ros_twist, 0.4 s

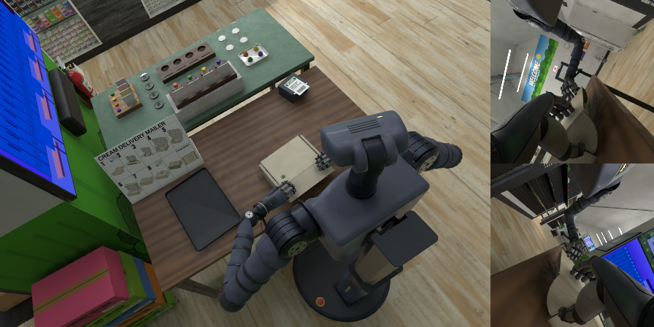R 342 -128 865, 28 62 -73, -30 78 55, 63, tips 14 8 124, 22 87 126, 4 86 125, -13 86 122, -28 89 109. L 323 93 866, 40 -58 -71, 21 81 -55, 58, tips 14 -11 124, 21 -85 125, 4 -83 125, -12 -84 122, -27 -86 109. Base. Camera -156 301 2111, 50 -9 -86, -49 -85 -19

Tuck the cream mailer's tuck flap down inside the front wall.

right_twist: {linear: {x: 0.024, y: 0.001, z: 0.037}, angular: {x: -0.66, y: 0.72, z: -0.54}}
right_gripper: {position: 0.086}
right_thumb: {thumb_x: 0.001, thumb_y: -0.020, thumb_z: 0.000}
right_index: {index_x: -0.002, index_y: 0.035, index_z: 0.000}
right_middle: {middle_x: 0.000, middle_y: 0.018, middle_z: 0.000}
right_ring: {ring_x: 0.000, ring_y: 0.022, ring_z: 0.000}
right_little: {little_x: -0.001, little_y: 0.020, little_z: -0.009}
left_twist: {linear: {x: 0.000, y: 0.000, z: 0.000}, angular: {x: 0.00, y: 0.00, z: 0.00}}
left_gripper: {position: 0.043}
left_thumb: {thumb_x: 0.000, thumb_y: 0.000, thumb_z: 0.000}
left_index: {index_x: 0.000, index_y: 0.004, index_z: -0.002}
left_middle: {middle_x: 0.000, middle_y: 0.000, middle_z: 0.000}
left_ring: {ring_x: 0.000, ring_y: 0.000, ring_z: 0.000}
left_little: {little_x: 0.000, little_y: 0.000, little_z: 0.000}
cmd_vel: {linear: {x: 0.000, y: 0.000}, angular: {z: 0.000}}
